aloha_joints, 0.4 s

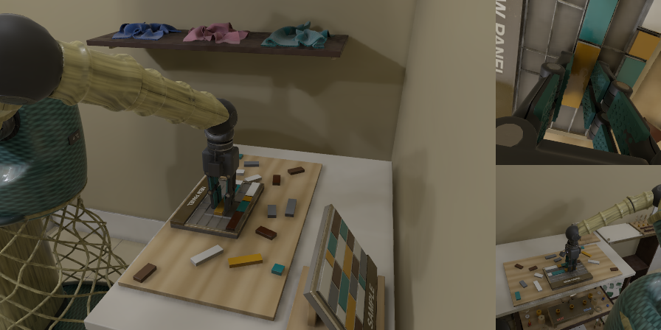R joints 122 35 50 117 -73 -62 -12, 645 -107 53, -1 0 -100, 99 -17 -1, 22. Torso joints 587. Base. Camera 835 -987 617, -12 88 -46, 99 13 -2
[2.133, 0.603, 0.881, 2.038, -1.269, -1.084, -0.208, 0.20, 0.587, 0.000, 0.000, 0.000]

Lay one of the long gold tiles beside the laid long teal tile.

[2.129, 0.601, 0.877, 2.037, -1.273, -1.079, -0.207, 0.32, 0.587, 0.000, 0.000, 0.000]
